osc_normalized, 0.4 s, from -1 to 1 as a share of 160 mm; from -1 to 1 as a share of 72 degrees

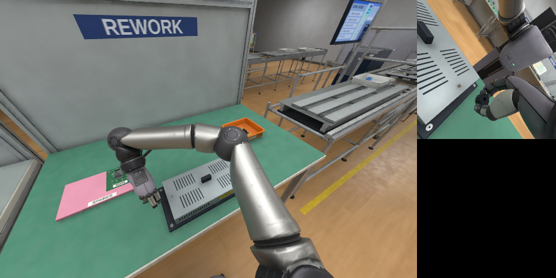R 403 5 887, 1 1 -100, -99 -13 -1, 18, tips 13 25 104, 20 56 105, 5 55 105, -9 36 47. Base. Camera 127 -41 1306, 68 -36 -63, -47 -88 0

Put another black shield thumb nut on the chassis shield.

[0.008, -0.241, -0.053, 0.006, 0.002, 0.259, 0.91, 0.000, 0.000, 0.000, 0.000, 0.000, 0.000, 0.000, 0.000, 0.000, 0.000, 0.000, 0.000, 0.000, 0.000, 0.000]
